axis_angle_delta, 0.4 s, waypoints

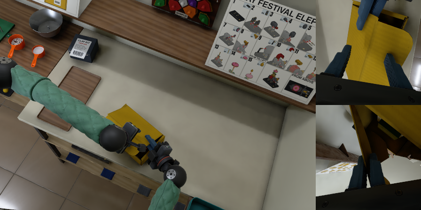R 721 -181 134, 35 89 -28, -64 1 -77, 7. L 671 -144 196, 46 -1 -89, -89 3 -46, 59. Camera 350 -406 1281, 41 22 -89, 60 -80 8

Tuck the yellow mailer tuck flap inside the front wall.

right position: 0.1 0.0 0.3; rotation: 0.73 0.49 -0.48 0.7; gripper: 0.0
left position: 1.3 0.0 -3.3; rotation: -0.15 0.85 -0.51 0.4; gripper: 6.0
